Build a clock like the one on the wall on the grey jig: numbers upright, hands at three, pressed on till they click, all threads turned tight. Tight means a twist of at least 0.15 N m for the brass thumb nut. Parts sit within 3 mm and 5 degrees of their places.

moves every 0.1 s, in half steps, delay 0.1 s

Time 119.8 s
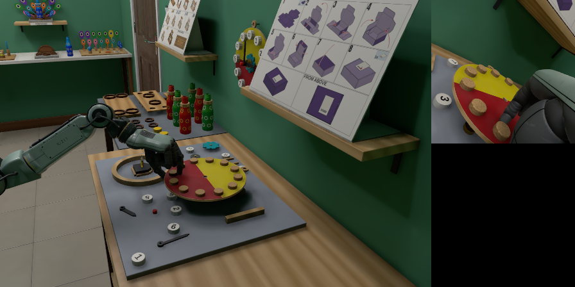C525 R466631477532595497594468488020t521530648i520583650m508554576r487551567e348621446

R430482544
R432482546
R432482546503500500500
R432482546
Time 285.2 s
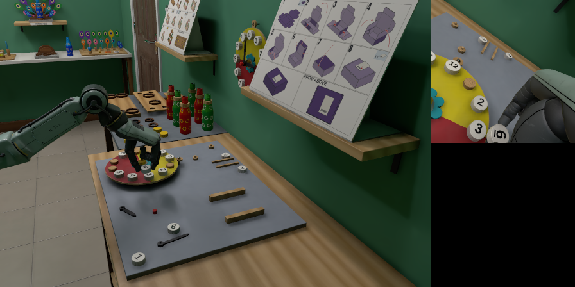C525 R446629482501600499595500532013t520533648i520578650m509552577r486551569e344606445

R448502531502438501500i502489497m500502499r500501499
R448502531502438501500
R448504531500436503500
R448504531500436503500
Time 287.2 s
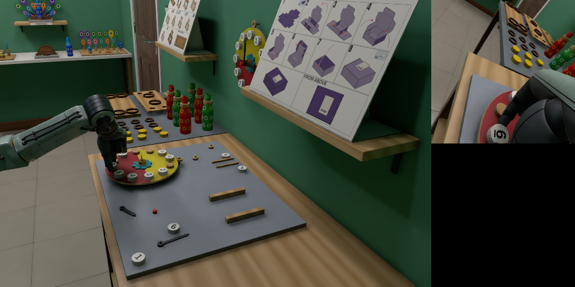C525 R415639500500600500497500600015t520533648i521578650m508554576r486552567e343606445

R500504500
hold
hold
Rt501510498i501492498
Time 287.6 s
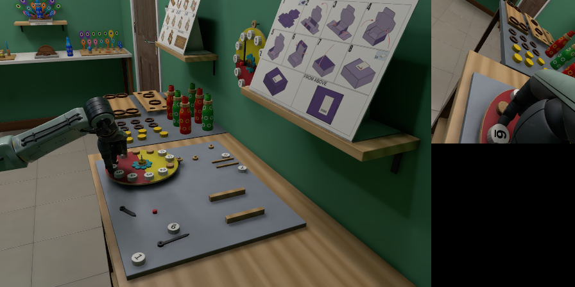C525 R415639501500600500497500600015t520532648i521578649m508554576r486552567e343606445

Rt500504499i500497499
Rt500499500i500501500
R502500501
Rt500499500
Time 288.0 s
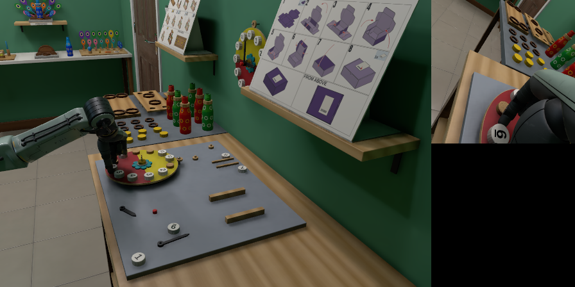C525 R415639501500600500497500600017t520531648i521580650m508554576r486552567e343606445

Rt500499500i500501500
Rt500498500i500502500
hold
hold
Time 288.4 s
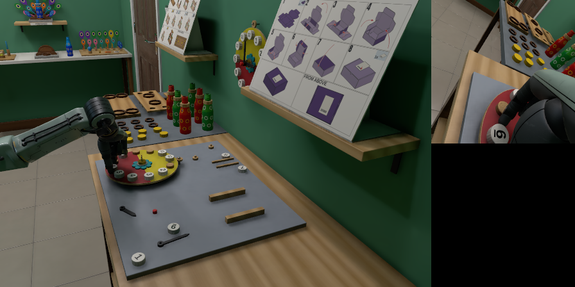C525 R416639501500600500497500600019t519530648i521581650m508554576r486552567e343606445

Ri499501500m500499504r500498504
Ri499502500m500499507r500498506
R498492499r500499508
R498484499i500502500m500499505r500499507
R500472500m499500503r500499506
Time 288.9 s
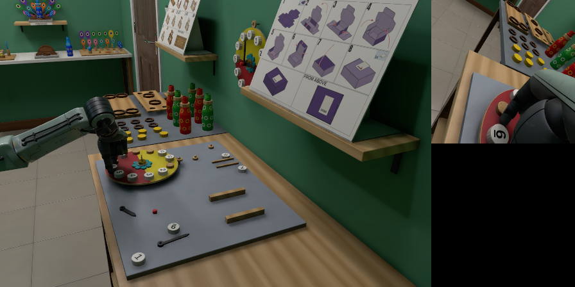C525 R415638500500600500497500600020t519529648i520583650m509553582r486550574e343606445

R502460501500502500500t500498500i500502500m499500503r500498504
R521456509500508500500t500497500i499503500m500500503r500499503
R545458517500516500500m500500503
R566460526499524502500m500500503
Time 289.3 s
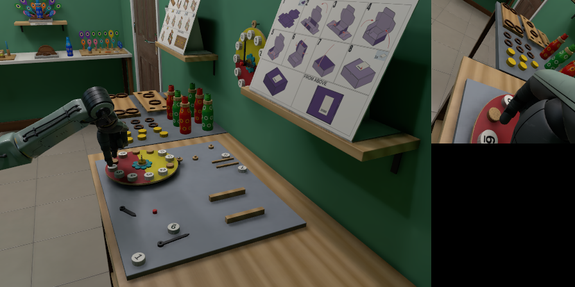C525 R417631501501600500500500600023t519528648i520586650m508553585r486548579e346606446

R580462531499528502500m500500503
R588472533500532500500
R591486533501534498500
R590500534501534498500
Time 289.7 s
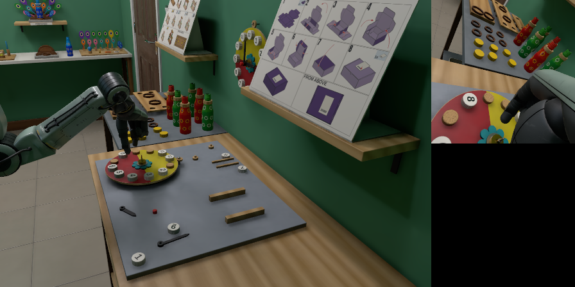C525 R434623507499600499521501598025t519526648i519587650m508552589r486548580e361605451

R591506535501534498500
R594510535501534498500
R593512534500534497500
R590512534500534497500
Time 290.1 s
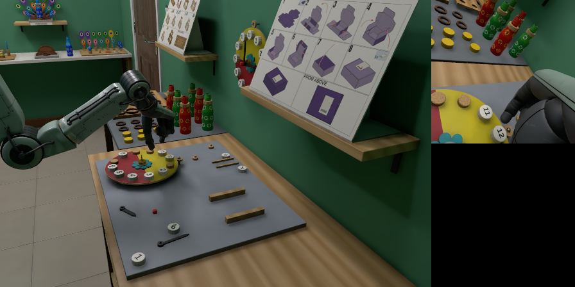C525 R454624515498600500545501589025t519526648i519587650m508552589r486548580e373602457

R591512535501534496500
R591512535501534496500
R593514534500534497500
R591516533500534497500
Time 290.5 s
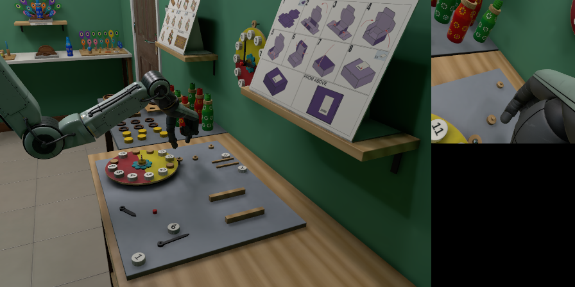C525 R477627524499600500569501573025t519526648i519587650m508552589r486548580e388595465

R590518534500534497500
R590518534501534496500
R590518534501534496500
R582520531500532497500
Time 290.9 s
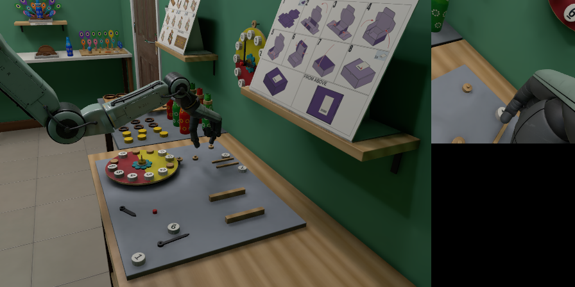C525 R497630531499600500585501553025t519526648i519587650m508552589r486548580e401586474

R574520529500528497500
R555520520500520497500
R534518511500514497500
R515512507
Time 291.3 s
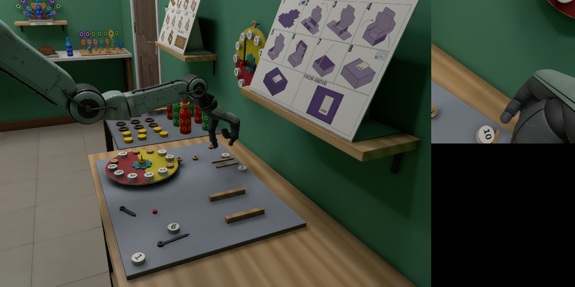C525 R511634536499600500593501537025t519526648i519587650m508552589r486548580e409577480

R503506502
hold
hold
hold
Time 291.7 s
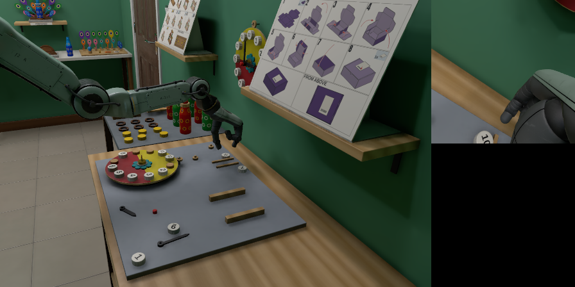C525 R513635537500600500594500535025t519526648i519587650m508552589r486548580e411576481

hold
R498510503
R497520508500502500500
R498534506
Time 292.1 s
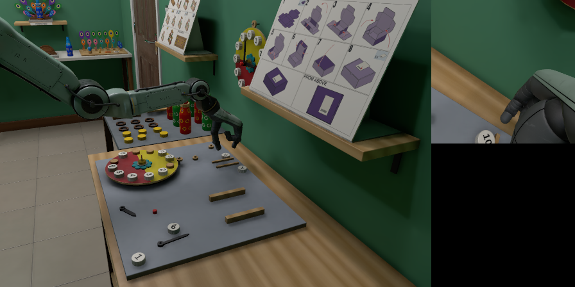C525 R512638538500600500594500534025t519526648i519587650m508552589r486548580e411575481

R499540504t500501500i500499500
R499534502t500504500i500496500
R500522500501500498500
R500512500i500496500
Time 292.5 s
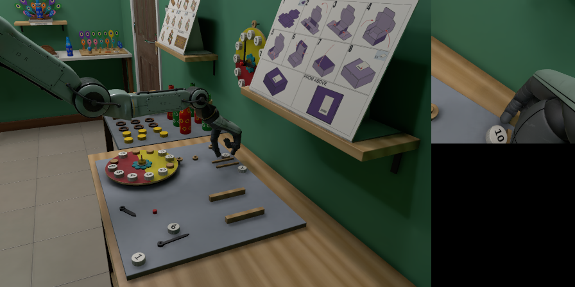C525 R512644538500600500594500534022t519528648i520586650m508552589r486548580e411575482

Rt500503500i501496500
Ri501496500
Rt500503500i501496500
Rt500503500i500496500
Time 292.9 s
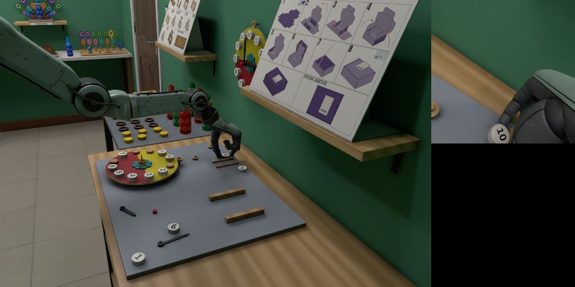C525 R512645538500600500594500534016t520532648i521580650m508553589r486548580e411575482

Ri500496500
Rt500501500i500498500
R500494500t501506498i501493498m500500497r500500497
R500486500t501511497i502489497m500500496r500500496
R500474500i501489497
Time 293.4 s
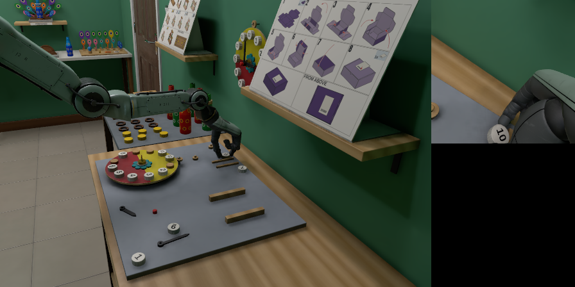C525 R512644538500600500594500534014t520532648i521579650m508553588r486548578e411575482

R494466498500498500500t500512497i501489497m500500496r500500496
R471466498500492500500m500500496
R447470497500484500500t501512498r500500497
R427472496500476500500m500500496r500501497
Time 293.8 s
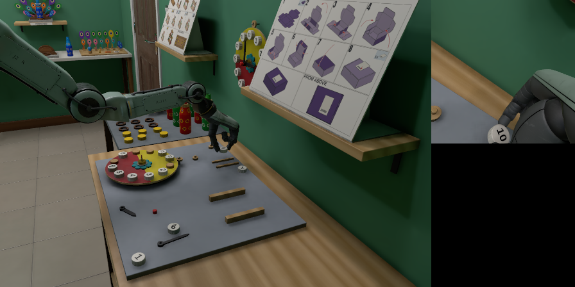C525 R506637538501600500592499540013t519533648i520578650m508553582r486548573e405581479

R412476495499470502500
R405480495499468502500m500500496r500501497
R404482496500468503500
R401484497500468503500m500501497r500501497
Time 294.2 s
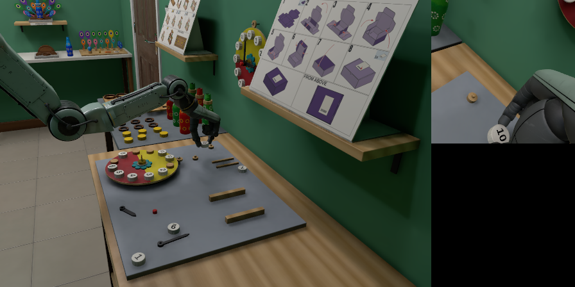C525 R487632537501600500581499559013t519533648i520578650m508553578r486550570e392592472

R401486497499468502500
R400488496499468502500
R400490496500468503500r500502499
R401496497499468504500
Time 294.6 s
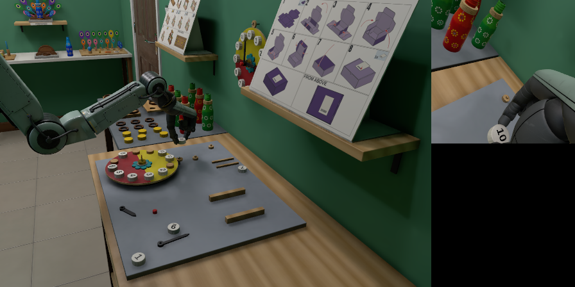C525 R465628536502600501564498577014t519533648i520578650m508554576r486551568e379599466

R401504497499468504500
R411518497499470502500
R424528497499474502500
R446530498500482503500
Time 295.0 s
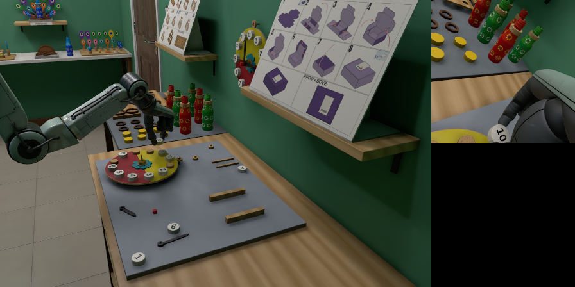C525 R446631535501600500546500589014t519533648i520578650m508554576r486552567e369602461

R466524499500488503500
R483516499
hold
hold
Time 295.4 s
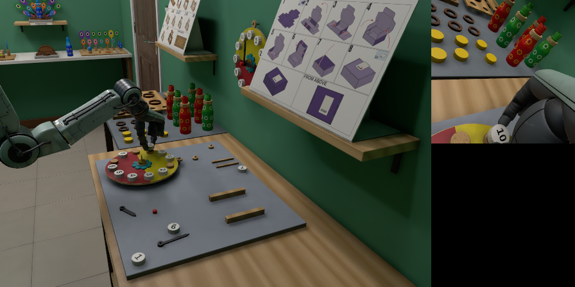C525 R441635535500600500541500591014t519533648i520578650m508554576r486552567e366603459

hold
R500508500
R500518500500498500500
R500520500
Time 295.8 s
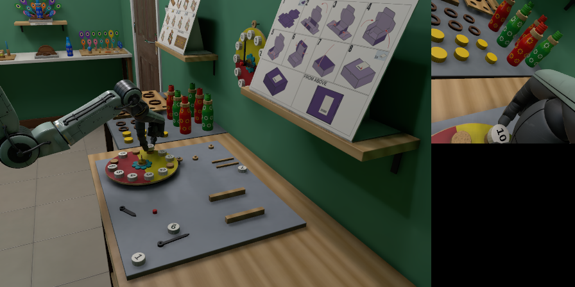C525 R441636535500600500541500591014t519533648i520578650m508554576r486552567e365603459

R500518500
R500512500
hold
hold
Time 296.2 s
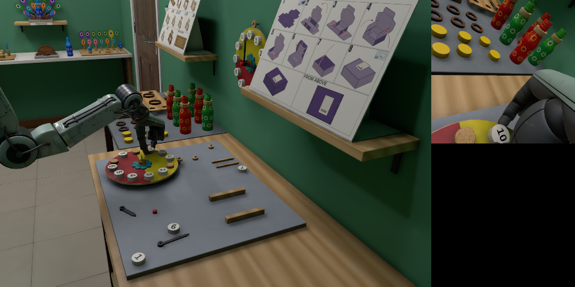C525 R441639535500600500541500591014t519533648i520578650m508554576r486552567e365603458

Rt501509498i501492498
Rt500503499i500497499
Rt500499500i500501500
hold
Rt500499500i500501500
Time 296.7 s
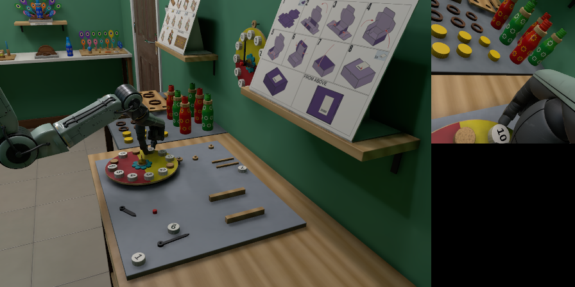C525 R441639535500600500541500591016t519532648i520580650m508554576r486552567e365604458

Rt500499500
Rt500497500i499503500
Rt500497500
Rm500500501r500500501
Ri500501500m500499506r500498505
Rm500500507r500499506
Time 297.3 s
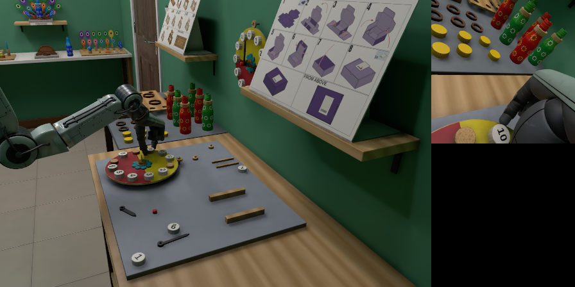C525 R441639535500600500541500591021t519528648i520583650m508554577r486552568e365604458

Ri500501500m500500507r500499506
R500498500m499501505r500499506
R500490500r500498505
R500480500m500500503r500498505
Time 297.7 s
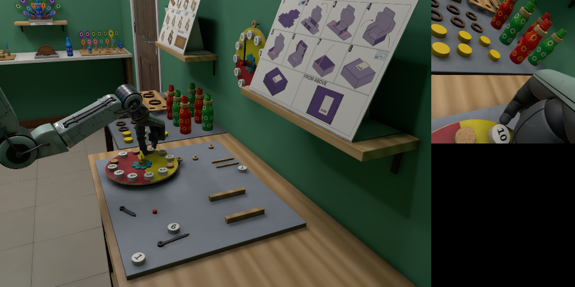C525 R441639535500600500541500591022t519528648i520584650m508553584r486550575e365604458

R502468501
R501460496500502500500t500498500i499502500m500500502
R508454473500510500500t500497500m500500502
R517454445500520500500
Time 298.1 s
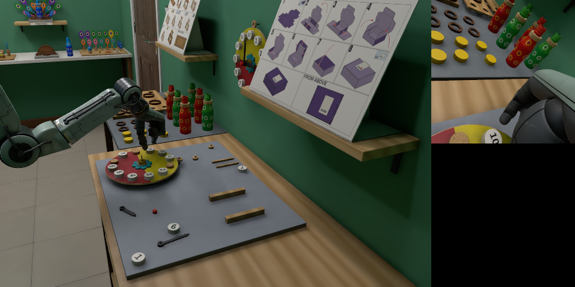C525 R441632534500600500542500591023t519527648i520585650m508553587r486548580e366603459

R523458424500528500500i500501500
R527466410499532502500m500499501
R532480403499534502500
R532496400499536502500
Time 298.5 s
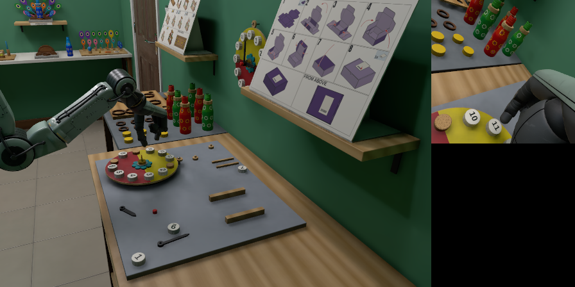C525 R446623520500600501558499581025t519525648i520587650m508553589r486548580e364604455

R532504400497538500500
R531508398498538499500
R531510398498536499500
R533512399497536500500
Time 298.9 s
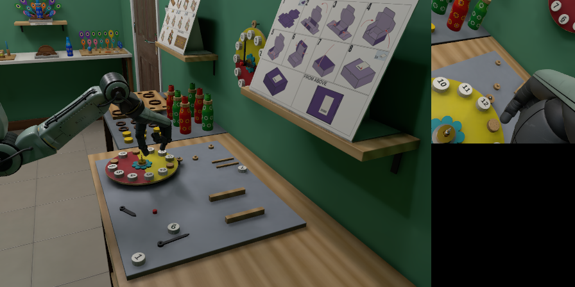C525 R453623498500600501578499562025t519525648i520587650m508552589r486548580e359605450

R533514399497538500500
R533514399498538499500
R533514399498538499500
R530514399497536500500
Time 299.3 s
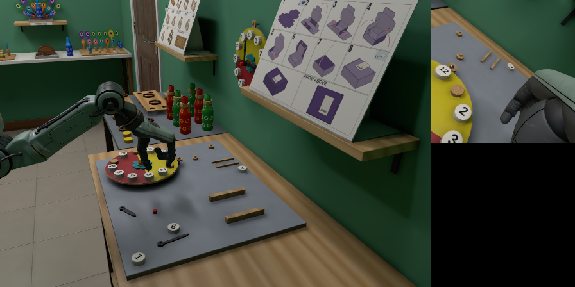C525 R459626476500600501592500538025t519525648i520587650m508552589r486548580e356605447

R531516398497536500500
R533518399498538499500
R533520399498538499500
R532520400497536500500
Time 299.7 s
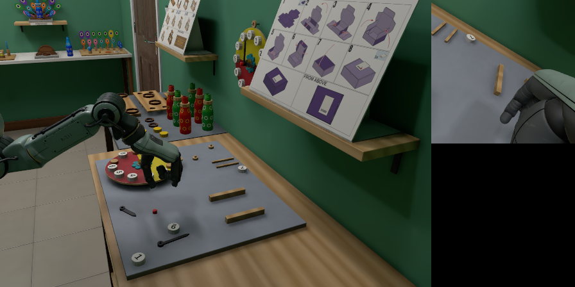C525 R467630451500600501600500508025t519525648i520587650m508552589r486548580e358605445

R528520408497534500500
R527520420498530499500
R521520440498522499500
R512516461497514500500
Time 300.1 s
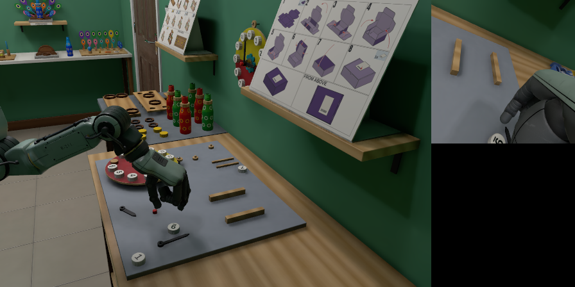C525 R472633434500600501599500486025t519525648i520587650m508552589r486548580e361605444

R506510482497508500500
hold
hold
hold
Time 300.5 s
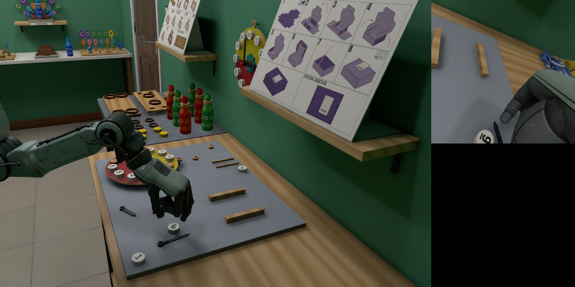C525 R474635428500600500598500479025t519525648i520587650m508552589r486548580e363605443

R501510506498498499500
R501520508498496499500
R502534507
R502540504t501502500i500498500
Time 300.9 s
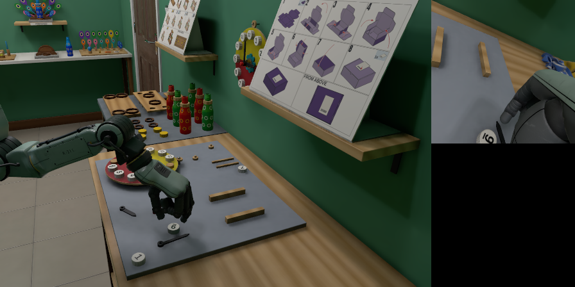C525 R474639429500600500598500481025t519525648i520587650m508552589r486548580e362605444

R500534503t500505500i500495500
R500522500
R500512500t500504500i500495500
Rt500503500i500495500
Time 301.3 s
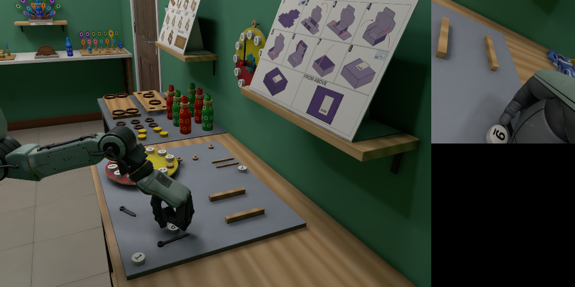C525 R474645430500600500598500481019t519530648i520583650m508552589r486548580e360605444

Rt500503500i500495500
R500500500t500504500i501495500
Rt500501500i500497500
Rt501506499i501493498m500500498r500500498
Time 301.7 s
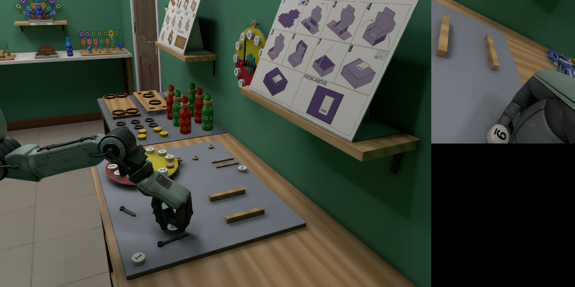C525 R474645430500600500598500481016t519531649i520580650m508552589r486548580e360605444

R500498500t501511497i502489496m500500496r500500496
R500484500t501512497i502488497
R498468503500496500500t501514497i502488497m500500496r500500496
R486464527500482500500t501513497m500500496r500500497
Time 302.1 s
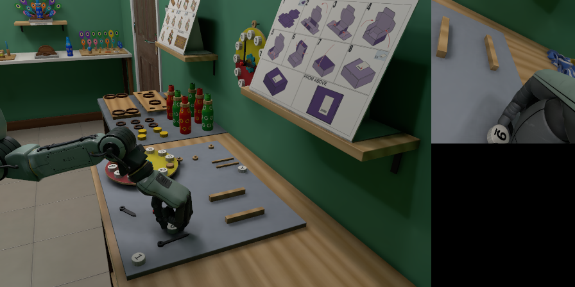C525 R474644430500600500598500481014t519532648i521578650m508552586r486549576e361605444

R476468554500468500500t501511498i501490498m500500496r500500497
R467472575500456500500t501509498i501491498m500500496r500501497
R462476585502450501500t501510498i501490498m500500496r500501497
R460476588502446501500t501512497i501488497m500500496r500501497
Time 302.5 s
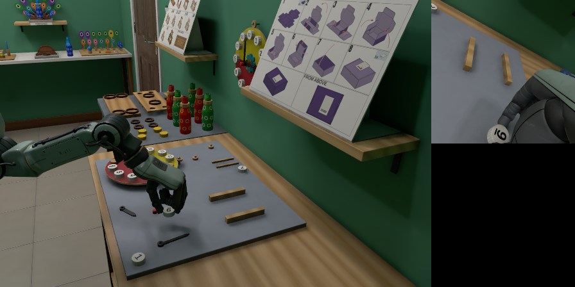C525 R470637440501600499600499503014t519533649i521578650m508552581r486549573e358605445

R459478589502446501500i502487496m500500497r500501497
R459478589502446501500m500501497r500501497
R460478591502444501500r500501498
R460480591502444501500t502513497r500501498
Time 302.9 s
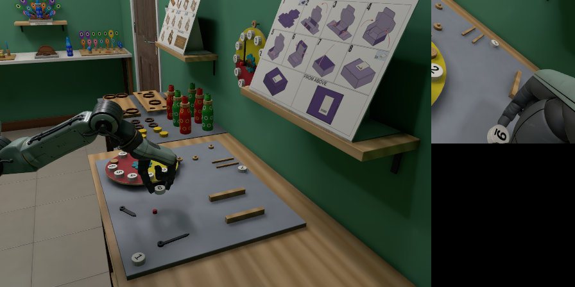C525 R460631462501600499589500546014t519532649i521577650m508553577r486550568e355605446

R460480591502446501500
R460480591502446501500
R460480591502446501500
R459482589502444504500
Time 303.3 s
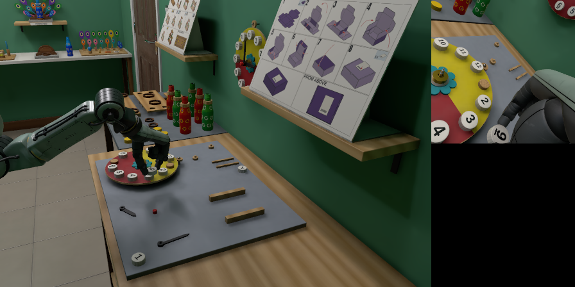C525 R451627482501600499563500578014t520532649i521577650m508553576r486551567e358605447

R460482591502444504500
R459484592502446501500
R459488592502446501500
R459496592502444501500
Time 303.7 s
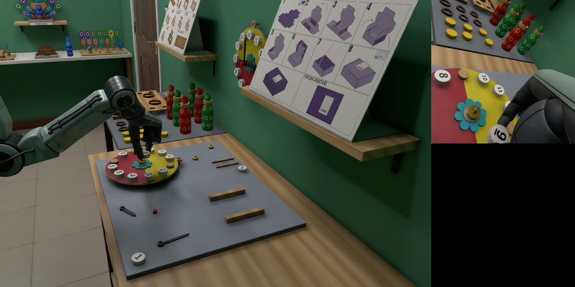C525 R442623501501600499526501597014t520532649i521577650m508553576r486551567e366604452

R459504592502444501500
R461518589503448502500
R463532583503450502500
R468542571502456501500i501489497m500501500
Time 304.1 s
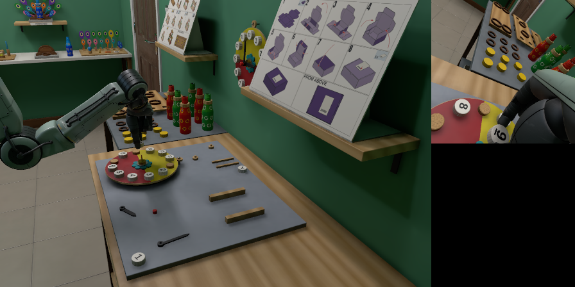C525 R434626521501600499485501599014t520532649i521577650m508553576r486551567e372602459

R473544560502464501500
R480538542502474501500
R488526526502484501500
R495514514
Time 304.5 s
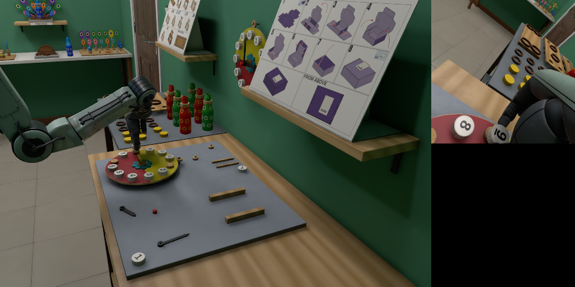C525 R428634532500600499461501592015t520532649i521577650m508554576r486551567e375600463

Rt501511498i501491498
Rt501507498i501494499
Rt501506499i501496499m500499501r500500501
Ri501495499m500499502r500500502
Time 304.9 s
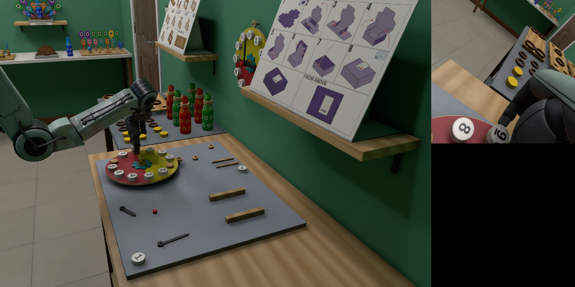C525 R428635534500600500460500592015t520532649i520578650m508554576r486551567e375600463

R500508500
R498516499500498500500r500499502
R498520499
R500516500
